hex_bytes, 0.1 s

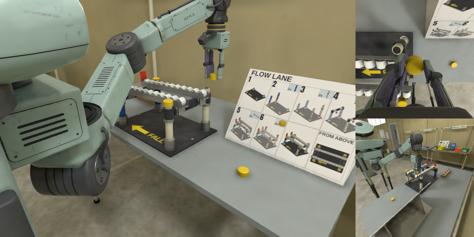R 133 218 871, 0 100 -1, 70 -1 -72, 34. Base. Camera 485, -1 42 91, 100 2 0

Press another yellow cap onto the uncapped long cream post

81E76580E800800800FEC800800800
